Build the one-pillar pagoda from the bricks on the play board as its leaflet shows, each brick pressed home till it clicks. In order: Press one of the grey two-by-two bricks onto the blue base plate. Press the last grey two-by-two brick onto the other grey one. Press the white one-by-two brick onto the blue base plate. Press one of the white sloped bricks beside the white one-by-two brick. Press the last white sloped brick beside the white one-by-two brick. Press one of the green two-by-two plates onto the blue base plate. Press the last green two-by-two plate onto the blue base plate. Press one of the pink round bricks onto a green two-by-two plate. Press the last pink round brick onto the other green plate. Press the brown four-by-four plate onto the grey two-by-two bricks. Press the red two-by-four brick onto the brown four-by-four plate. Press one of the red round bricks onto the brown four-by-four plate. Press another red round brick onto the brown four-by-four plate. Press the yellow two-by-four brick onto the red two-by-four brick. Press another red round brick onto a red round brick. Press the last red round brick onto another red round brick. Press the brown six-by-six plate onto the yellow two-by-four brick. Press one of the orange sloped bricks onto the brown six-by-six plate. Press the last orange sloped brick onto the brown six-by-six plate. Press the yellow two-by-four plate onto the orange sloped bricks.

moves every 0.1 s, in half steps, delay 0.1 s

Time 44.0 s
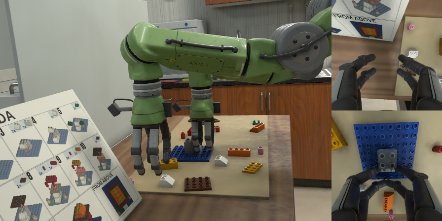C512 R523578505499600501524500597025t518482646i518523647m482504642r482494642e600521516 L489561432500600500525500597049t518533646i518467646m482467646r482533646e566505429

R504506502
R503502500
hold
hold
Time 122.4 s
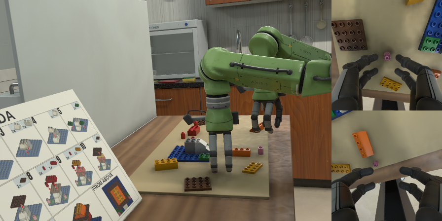C512 R570568504500600500553500585051t518466633i518534633m482534633r482466633e642526522 L530578469500600500513500599036t519526646i518474647m482473646r482526647e598519432

Lt500499500i500501500m500502500r500499500
Lt500496500i500506499m500506499r500494499
Lt500502501i500495501m500497501r500504501
Lt500499501i500501501m500501501r500499501
L503500500t500494501i500506501m500506501r500494501
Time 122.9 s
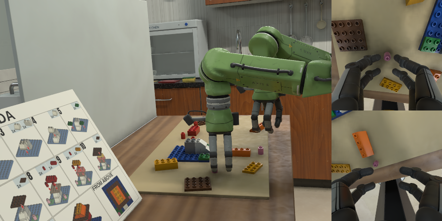C512 R570568504500600500553500585051t518466633i518534633m482534633r482466633e642526522 L530578469500600500513500599030t519523646i518478646m482477646r482523646e598519432

L504500502t500488500i500512500m500511500r500489500
Lt500496499i500505499m500505499r500495499
L503500500t500487495i500518492m500518493r500482493
Lt500499500i500501500m500504500r500496500
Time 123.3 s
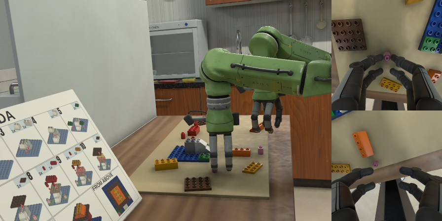C512 R570568504500600500553500585051t518466633i518534633m482534633r482466633e642526522 L531579469500600500513500599014t519515646i518486646m482486646r482514646e598519432

Lt500492497i500511496m500508497r500492497
Lt500482491i500526487m500518490r500482490
L502498499t500473484i500538475m500530479r500470479
L502496499t500474485i500537476m500528481r500472481
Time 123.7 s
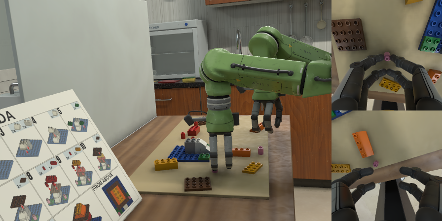C512 R570568504500600500553500585051t518466633i518534633m482534633r482466633e642526522 L531579469500600500513500599009t519513645i518488646m482495642r482505642e598519432

L502492499t500474486i500538476m500528482r500472482
L502484499
L501476502
L500470510500504500500
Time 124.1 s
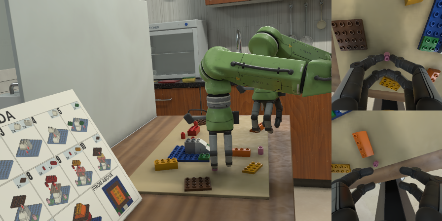C512 R570568504500600500553500585051t518466633i518534633m482534633r482466633e642526522 L531576469500600500513500599009t519513645i518488646m482495642r482505642e598518432

L499468521500508500500
L495474542500514500500
L494484561499520498500
L491490567500522500500
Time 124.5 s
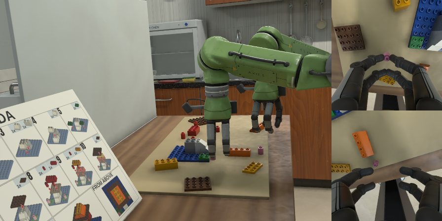C512 R570568504500600500553500585051t518466633i518534633m482534633r482466633e642526522 L530571476500600500521500598009t519513645i518488646m482495642r482505642e593516436

L490494566500522500500
L495500549502516499500
L498504530503508500500
L501510512501504502500
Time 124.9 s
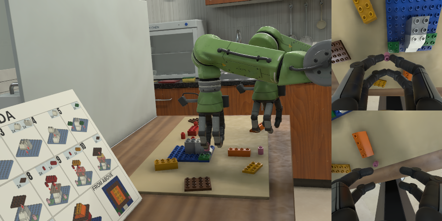C512 R570568504500600500553500585051t518466633i518534633m482534633r482466633e642526522 L528570488501600499534500594009t519513645i518488646m482495642r482505642e588515442

L501512502
L502510499
hold
hold
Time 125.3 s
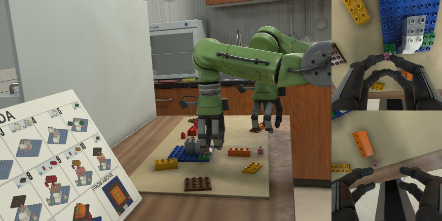C512 R571568504500600500553500585051t518466633i518534633m482534633r482466633e642526522 L528573489500600500535500593009t519513645i518488646m482495642r482505642e588516442

L502498499
hold
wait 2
L503498498
hold
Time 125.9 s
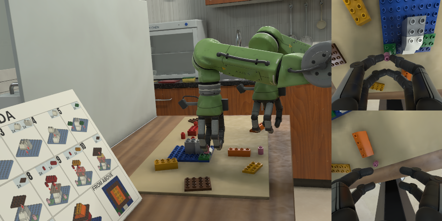C512 R570568504500600500553500585051t518466633i518534633m482534633r482466633e642526522 L528572489500600500535500594009t519513645i518488646m482495642r482505642e588516442

hold
hold
L500508500
L500514503
L501512502
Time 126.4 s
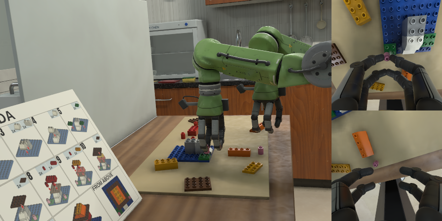C512 R570568504500600500553500585051t518466633i518534633m482534633r482466633e642526522 L528574489500600500535500594009t519513645i518488646m482495642r482505642e588516442

L500508500
hold
hold
L503506498502500503500
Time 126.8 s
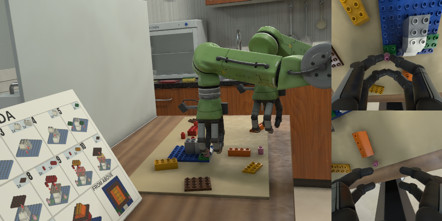C512 R570568504500600500553500585051t518466633i518534633m482534633r482466633e642526522 L527575490500600500535500594009t518512645i518488646m482495642r482505642e588516442

L503510498504500505500
L503510498
L503510498
L503508498
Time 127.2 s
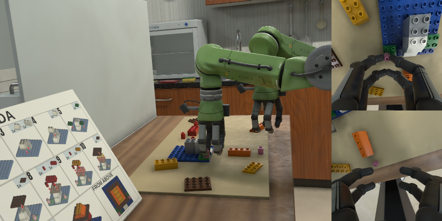C512 R571568504500600500553500585051t518466633i518534633m482534633r482466633e642526522 L528576490497600502535499594009t518512645i518488645m482495642r482505642e590517441

L503506498
hold
hold
hold
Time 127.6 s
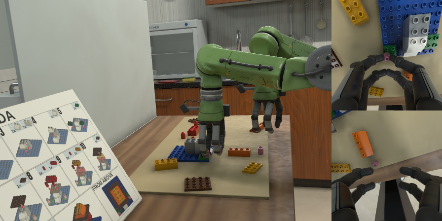C512 R571568504500600500553500585051t518466633i518534633m482534633r482466633e642526522 L528576490497600502535499594009t518513645i518488646m482495642r482505642e590517441

L503504498t500486494i500521490m500515492r500485492
Lt500499500i500501500m500501500r500499500
Lt500501500i500499500m500499500r500501500
L503504498t500501500i500499500m500499500r500501500
L503498498t500502499i500499499m500499499r500501499
L502490499t500502500i500498500m500498500r500502500
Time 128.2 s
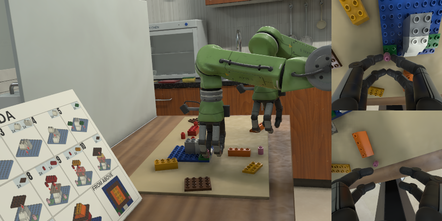C512 R570568504500600500553500585051t518466633i518534633m482534633r482466633e642526522 L528576489498600501535499594014t518516646i518485646m482492643r482507643e590517441

L502480499t500503500i500496500m500497500r500503500
L503474500i500497500
L503478500i500497501m500493502r500507502
L500484497t500501501m500492503r500508503
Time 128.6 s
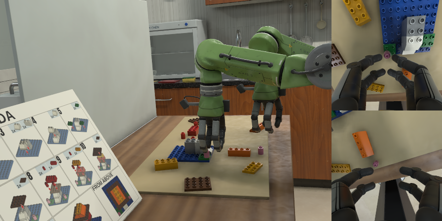C512 R571568504500600500553500585051t518466633i518534633m482534633r482466633e642526522 L528572489498600502535499594020t518518646i518482646m482489644r482511644e590516441

L497486490498498501500t500502501i500498501m500492503r500508503
L494488479500496500500r500506502
L488488461499492498500i500499500m500497501
R502500499 L482490443499488498500m500498500
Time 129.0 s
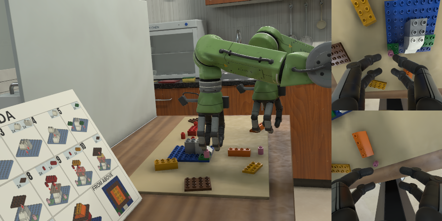C512 R570568504500600500553500585051t518466633i518534633m482534633r482466633e642526522 L525569483498600501531500595024t518520647i518480647m482481647r482520647e590515439

R499506493500494500500 L474496424499482498500
R496514485500488500500 L470500412499480498500m500499500
R494526476500480500500 L467500409499480498500
R492536471500474500500 L470504409499480498500
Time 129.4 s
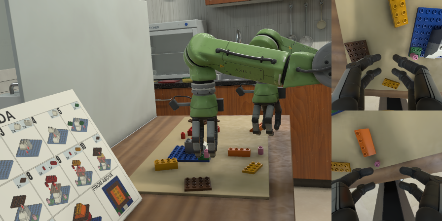C512 R570571501501600500545500589051t518466633i518534633m482534633r482466633e641527521 L519569467499600501519499598024t518520647i518480647m482480646r482520647e590515435

R492532473501478502500 L473506420499480498500
R494522482500486503500 L477506434497484500500
R499512493498492501500 L486508455497490500500
L494510472498494501500
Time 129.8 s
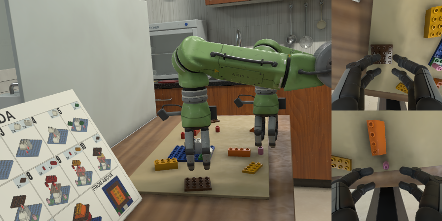C512 R568577497500600501534499594051t518466633i518534633m482534633r482466633e640528521 L514571452500600501507499600024t518520647i518480647m482480646r482520647e588515432

R503498500 L499506488498496501500
hold
L501498502
hold
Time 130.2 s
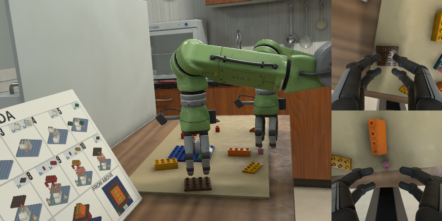C512 R568577497500600500533500594051t518466633i518534633m482534633r482466633e640528521 L514572450500600500505500600024t518520647i518480647m482480646r482520647e588516432

hold
hold
hold
R502500499
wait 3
Lt500503501i500497501m500497501r500503501
Lt500516504i500484504m500484504r500516504
Lt500530504i500466504m500465504r500535504
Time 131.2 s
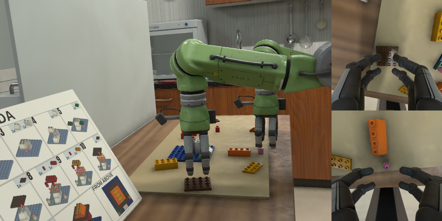C512 R568577497500600500533500594051t518466633i518534633m482534633r482466633e640528521 L514572450500600500505500600035t518526648i518475649m482475648r482525649e588516432

Lt500543500i500457500m500457500r500544500
Lt500536497i500463496m500463496r500538496
Lt500521496i500478495r500522495
Lt500509497i500490497m500490497
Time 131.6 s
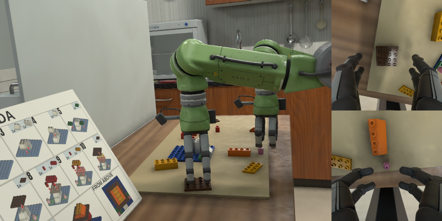C512 R568577497500600500533500594051t518466633i518534633m482534633r482466633e640528521 L514572450500600500505500600125t519571648i518430648m482429648r482571648e588516432

hold
hold
hold
R501512502t500505498i500496498m500496498r500504498
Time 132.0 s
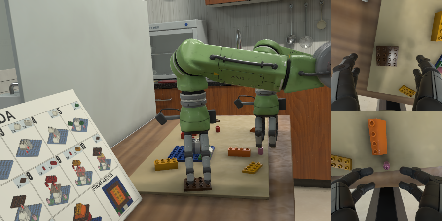C512 R568577497500600500533500594051t518466633i518533633m482534633r482466633e640528521 L514572450500600500505500600126t519574646i518426647m482426647r482574647e588516432

R501524502t500506498i500495498m500495498
R501522502t500504498m500496498r500504498
R501516502i500496499m500497499r500503499
R503510500t500503500i500496500m500495500r500505500
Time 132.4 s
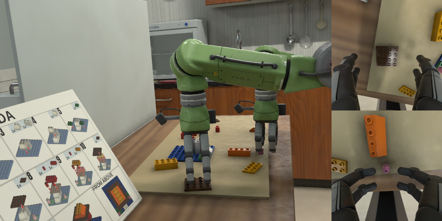C512 R568582497500600500533500594040t518472630i518528631m482529631r482471631e640529521 L514572450500600500505500600126t519574646i518426647m482426647r482574647e588516432

R503506500t500505499i500497499m500497499r500503499
R503504500t500509497i500492496m500491496r500509496
Rt500499500i500499500m500498499r500502499
Rt500501499i500493498m500492498r500508498
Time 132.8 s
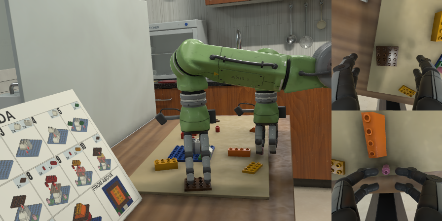C512 R568583497500600500534500594030t518476629i518523629m482522629r482477629e640529521 L514572450500600500505500600126t519574646i518426647m482426647r482574647e588516432

Rt500497502i500502502m500503502r500497502
Rt500500501i500499502m500500502r500500502 Lt500496500i500503500m500503500r500497500
Rt500506501i500495502m500495502r500505502 L501498502t500491500i500508500m500508500r500492500
R502500499t500512500i500489500m500489500r500511500 L501496502t500488500i500511500m500512500r500488500
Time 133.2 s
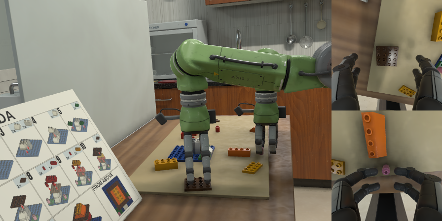C512 R568583497500600500534500594027t518478631i518521631m482521631r482479631e640529521 L514572451500600500505500600123t519570647i518430647m482430647r482570647e588516432

Rt500506500i500495500m500495500r500505500 Lt500490500i500511500m500511500r500489500
Rt500503498i500494497m500494497r500506497 Lt500493500i500510500m500511500r500489500
Rt500508494i500486491m500486491r500514491 Lt500494500i500510500m500511500r500489500
Rt500514491i500478485m500479485r500521485 Lt500495500i500510500m500511500r500489500
